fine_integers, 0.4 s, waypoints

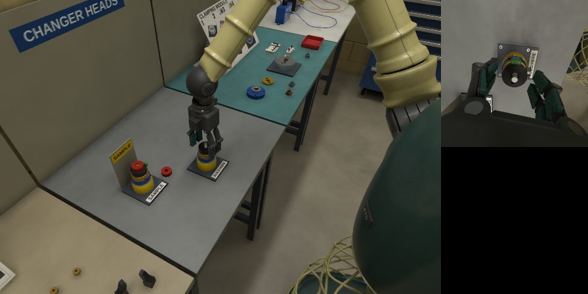R 631 -245 104, 0 0 -100, -85 52 0, 68. Camera 481 426 755, 11 -71 -70, -99 -15 0
63122,-24537,10366,-15396,27374,22,6815

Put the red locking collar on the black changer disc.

66114,-23278,13592,-15237,27540,71,6812
